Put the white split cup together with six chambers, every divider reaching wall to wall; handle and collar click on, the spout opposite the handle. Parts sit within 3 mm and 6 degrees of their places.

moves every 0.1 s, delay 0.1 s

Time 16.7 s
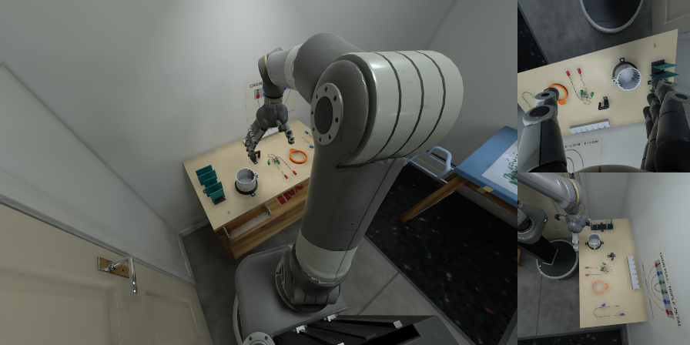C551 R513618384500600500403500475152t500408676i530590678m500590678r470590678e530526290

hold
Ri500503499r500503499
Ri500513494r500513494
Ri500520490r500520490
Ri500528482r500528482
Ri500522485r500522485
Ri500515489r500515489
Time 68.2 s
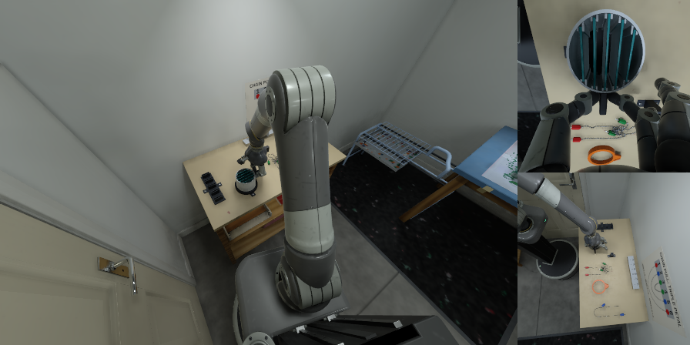C551 R498675396498600506447494585014t500480675i530595676m500517678r470595676e519540321

Rt500496500i500519489m500505500r500517491
Ri500520488r500517490
R500496499t500495500i500517488m500505500r500515490
R501489499i500512491r500513490
R501478500t500492500m500507500r500511492
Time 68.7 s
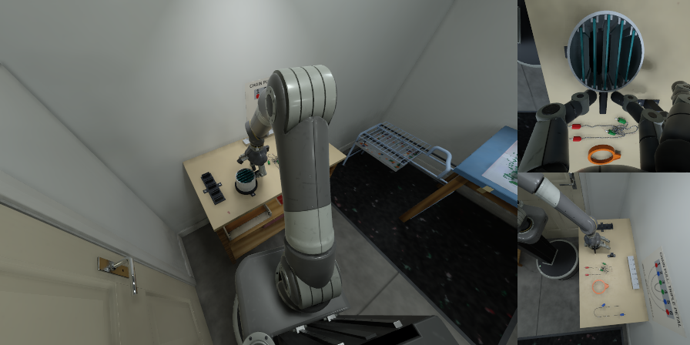C551 R498674395498600506447494585026t500475675i530618662m500524678r470616664e519539320

R502464502t500486500i500504497m500514500
R505464503500503500500t500479500i500502498m500521500
R510478507499509500500t500474500m500526500r500501499
R515493511499513500500t500471500m500527500
R519500514499516501500t500473500i500503497m500528500
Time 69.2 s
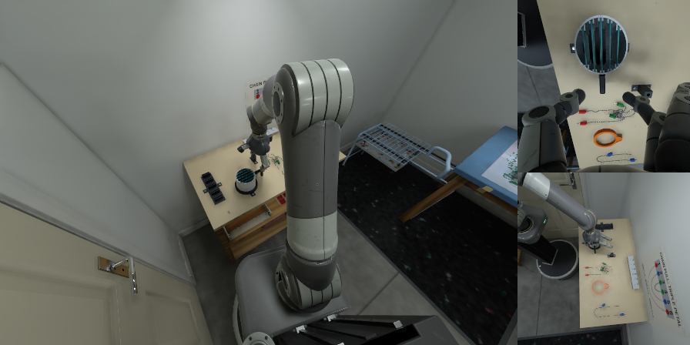C551 R502659398498600506455493589074t500451676i530622660m500549678r470624657e521535314

R521501514499517501500t500477500i500503497m500522500
R522502514499517500500t500485500
R521502515500518500500t500491500
R521502515500518500500
R522501515500517500500i500503497
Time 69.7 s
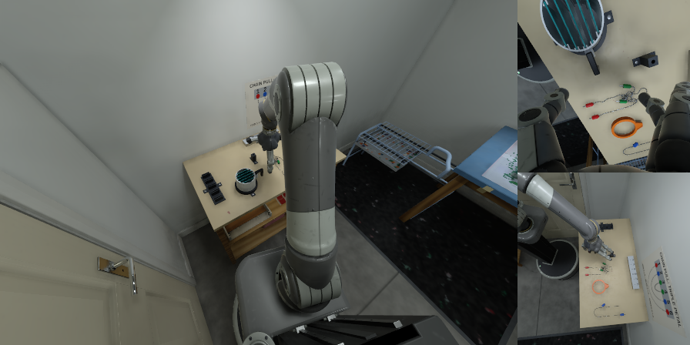C551 R513660406499600505487495599126t500425676i530620661m500574679r470625657e522538318

R521502514500517500500
R521502514500517500500
R521501515500517501500i500503497
R522501515500517501500
R521502514499517500500i500503497
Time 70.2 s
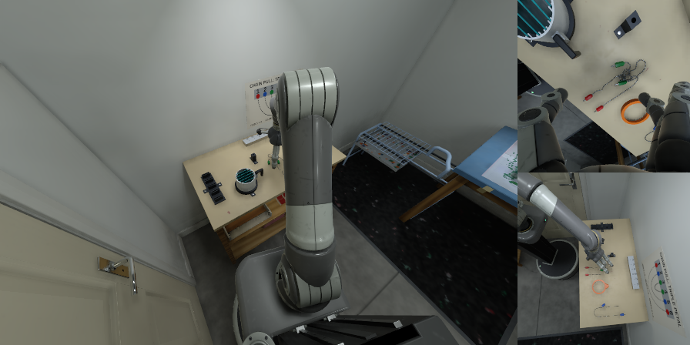C551 R525661414500600505521496598128t500423676i530618662m500575679r470625657e523542325

R521502514499517500500i500507494
R521502515500517500500i500507494
R522501515500517500500
R521501515500517500500
R521502514500518500500
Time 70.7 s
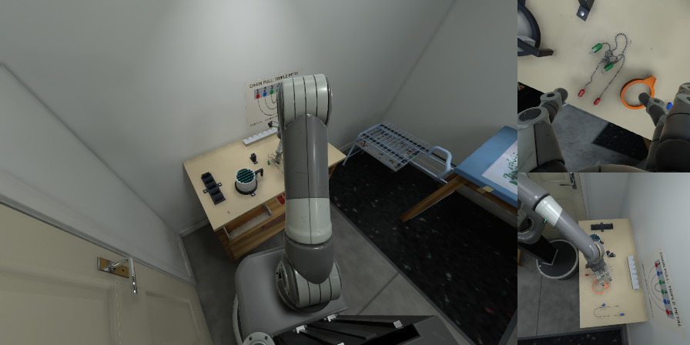C551 R537662422501600503553497585128t500423676i530624658m500575679r470625657e524547332

R521502514500517500500
R521502515500517500500
R521502515500517501500
R521502515500517501500
R521501514500517500500
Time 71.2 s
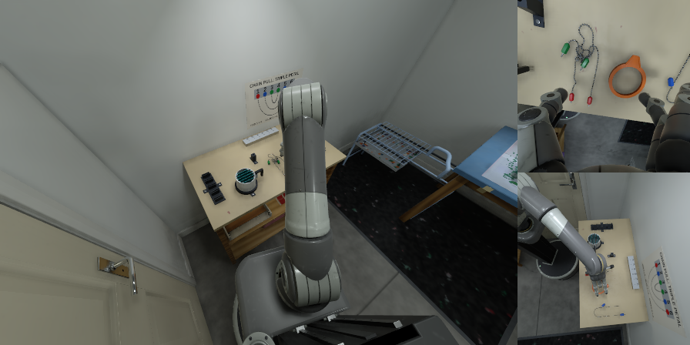C551 R549663430500600502578499562128t500423676i530625657m500575679r470625657e527555340

R519502513500517500500
R515503510500517500500
R514505509500516500500
R514510510500514500500
R515519510500510500500
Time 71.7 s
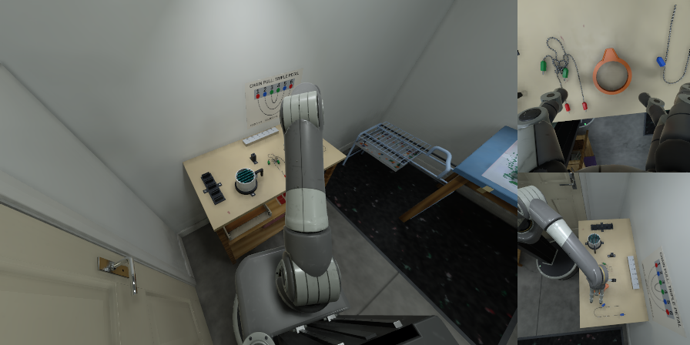C551 R559665437500600501594499534128t500423676i530625657m500575679r470625657e529563347

R512531508
R507533505500501500500
R502524502
R500513501
R500507499
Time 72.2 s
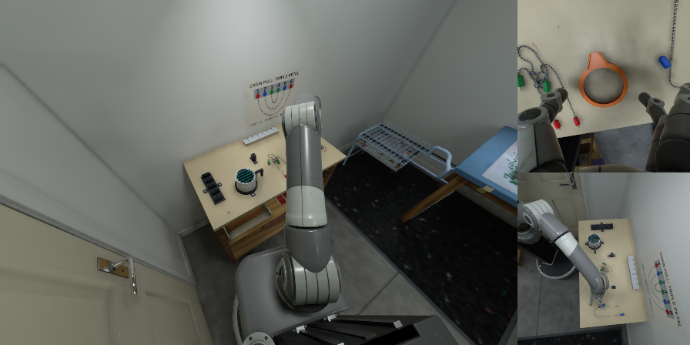C551 R563679440500600499596500527128t500423676i530625657m500575679r470625657e532573354

R500503500
hold
hold
hold
R500503499501504500500
R500506499501509500500t500504500m500497500
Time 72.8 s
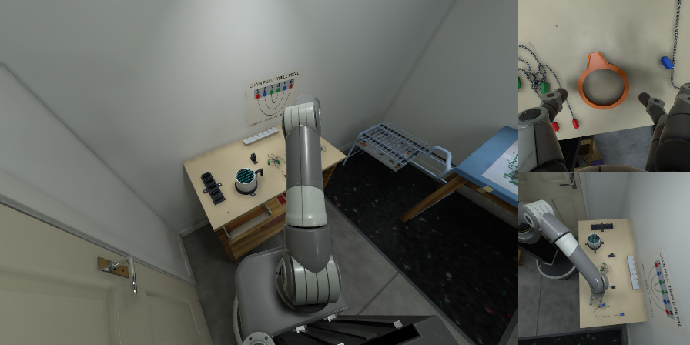C551 R563681440500600500596500526128t500423676i530625657m500575679r470625657e532574354

R500510499500511500500t500505500m500496500
R499514500500510500500
R499515500500506500500m500496500
R500513499t500502500m500496500
R500509500t500502500m500496500
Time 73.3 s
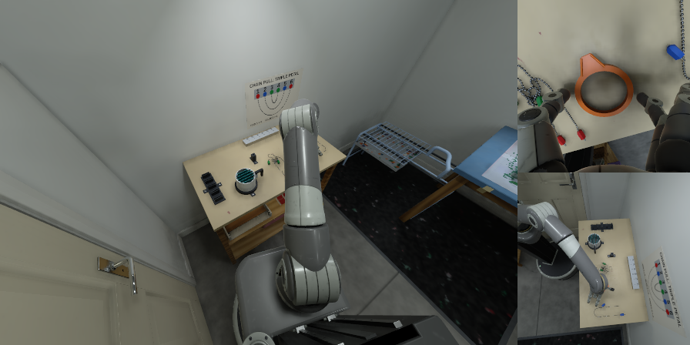C551 R563687440500600500599500511119t500428676i530625657m500570678r470625657e531576355

R500505500t500503500m500496500
Rt500503500m500496500
Rt500503500m500496500
Rt500503500m500496500
Rt500503500m500496500
Rt500504500m500496500
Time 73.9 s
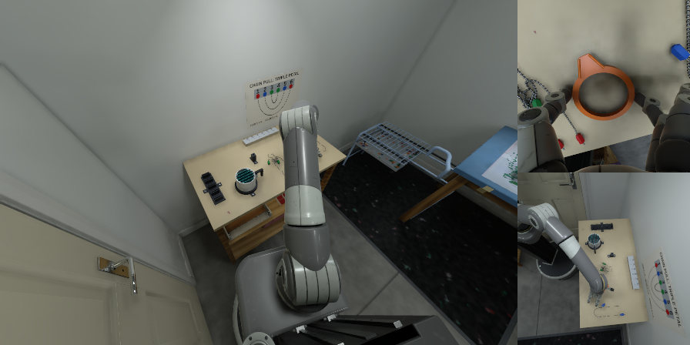C551 R563689440500600501599500511109t500431676i530625657m500564678r470625657e531578356

Rm500496500
Rt500505500m500491500r500499501
Rt500517501i500496503m500472499r500494505
Rt500529499i500493506m500455494r500493506
R500499500t500533498i500492506m500452491r500492506
R500493500t500536497i500492506m500450490r500492506
R500484500i500492506r500492506
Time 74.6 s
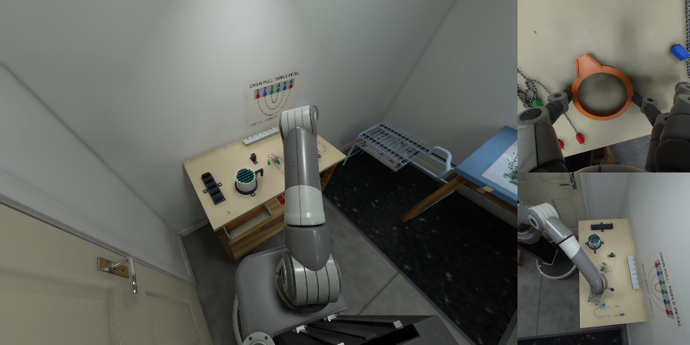C551 R563689440500600501599500511102t500434676i530619662m500559678r470618662e531577356

R500474500500497500500i500492505r500492505
R500465500500493500500i500492505r500492505
R500457499500490500500i500492505r500492505
R497453498500488500500i500492505r500492505
R490460493499487500500i500492505r500492505
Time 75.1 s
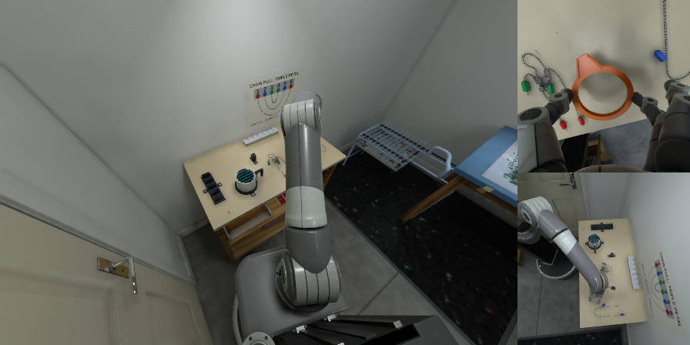C551 R563673440500600501598499520101t500435676i530607670m500559678r470606670e531570352

R482472488499486500500i500493504r500493504
R476485484499485500500
R473494481499483500500
R469499479500482500500
R466500478500483500500
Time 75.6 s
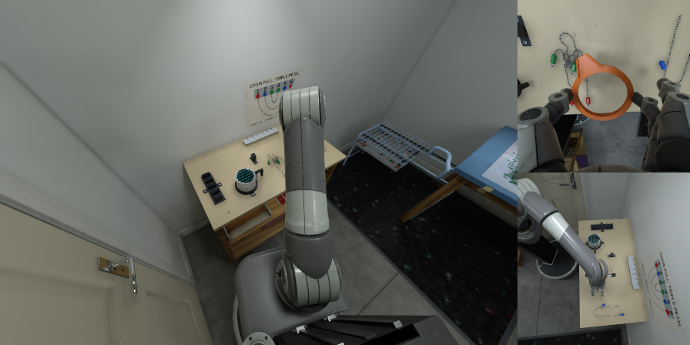C551 R552660433500600501588499548101t500435676i530598675m500559678r470598676e527557342

R465499477499483500500e485483481
R465499477499483500500
R465500476499483500500
R466500476499483500500
R466500477500483500500
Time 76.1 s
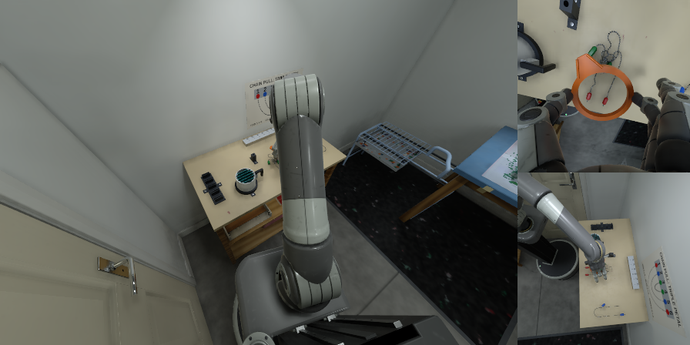C551 R533660420500600501567499574101t500435676i530598675m500559678r470597676e520547331

R464500477500483500500
R465499476499483500500
R465500476499483500500
R466500477499483500500
R465500477500482500500
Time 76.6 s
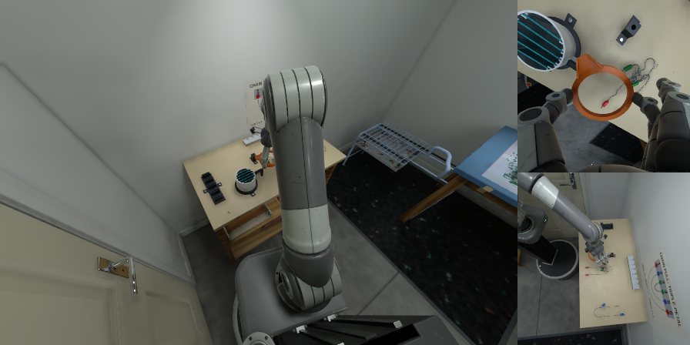C551 R514660406500600501538499592101t500435676i530598676m500559678r470597676e516540321

R465500476500483500500
R465499476499483501500
R466499477499483501500
R467501478499484500500
R473504482500486500500
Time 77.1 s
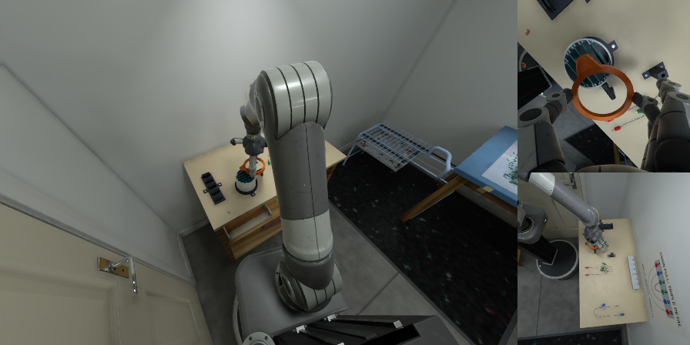C551 R494660393499600501505499600101t500435676i530598676m500559678r470597676e514536312

R481507488500489500500
R490510493
R495512497
R498508499
R500504499
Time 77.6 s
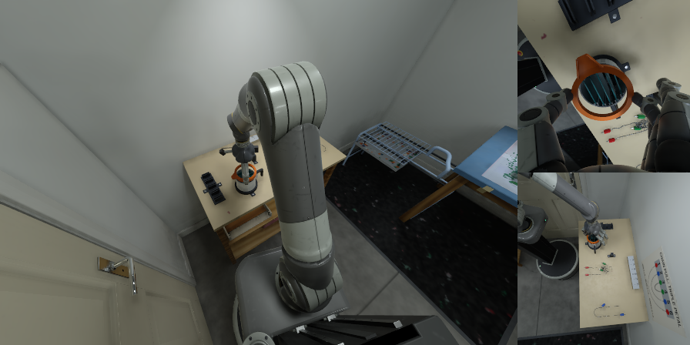C551 R485664387500600501489499599101t500435676i530598676m500559678r470597676e511536312

hold
hold
hold
R500501500
R500503501
R499504501
